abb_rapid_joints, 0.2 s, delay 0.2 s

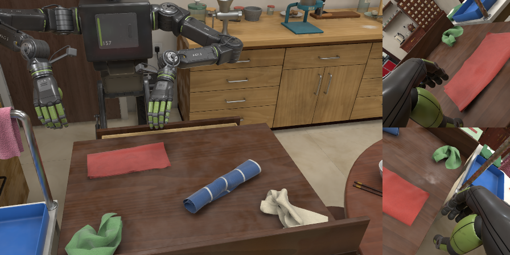R joints 113 49 -115 101 79 -49 56, 558 -190 932, -2 17 -99, 100 9 -1, 36, tips 15 21 124, 21 72 125, 4 72 125, -13 73 121, -27 75 109. L joints 70 46 -77 116 31 -61 57, 536 102 877, 31 -7 -95, -88 36 -31, 72, tips 15 -3 124, 21 -90 125, 4 -90 125, -12 -91 122, -27 -92 108. Torso joints 333. Base. Camera 1528 6 1496, -82 18 -54, 20 98 1
T_ROB_R: MoveAbsJ [112.7,49.1,-114.9,101.0,79.4,-48.8,56.4], vmax, fine, tool0;
T_ROB_R: g_MoveTo 36.3;
T_ROB_R: Set_thumb [14.8,21.0,124.1];
T_ROB_R: Set_index [20.7,72.4,125.2];
T_ROB_R: Set_middle [3.5,72.2,125.4];
T_ROB_R: Set_ring [-12.7,72.9,121.2];
T_ROB_R: Set_little [-27.1,75.2,109.0];
T_ROB_L: MoveAbsJ [69.9,45.6,-77.2,116.3,31.1,-60.8,56.7], vmax, fine, tool0;
T_ROB_L: g_MoveTo 71.8;
T_ROB_L: Set_thumb [14.5,-3.4,124.2];
T_ROB_L: Set_index [21.2,-90.3,125.5];
T_ROB_L: Set_middle [4.2,-90.2,125.1];
T_ROB_L: Set_ring [-12.2,-90.9,121.9];
T_ROB_L: Set_little [-27.4,-91.5,108.4];
Set_torso [332.5];
Set_base [0.0,0.0,0.0];

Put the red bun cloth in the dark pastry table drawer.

T_ROB_R: MoveAbsJ [112.7,49.1,-114.9,101.1,79.3,-48.8,56.4], vmax, fine, tool0;
T_ROB_R: g_MoveTo 36.0;
T_ROB_R: Set_thumb [14.8,21.2,123.8];
T_ROB_R: Set_middle [3.6,71.7,125.3];
T_ROB_L: MoveAbsJ [77.8,40.3,-81.6,104.8,49.5,-53.7,36.9], vmax, fine, tool0;
T_ROB_L: g_MoveTo 71.9;
T_ROB_L: Set_thumb [14.5,-3.0,123.9];
T_ROB_L: Set_index [21.2,-89.9,125.5];
T_ROB_L: Set_middle [4.1,-89.9,125.1];
T_ROB_L: Set_ring [-12.2,-91.1,121.8];
T_ROB_L: Set_little [-27.6,-92.7,108.3];
Set_base [0.1,0.0,0.0];
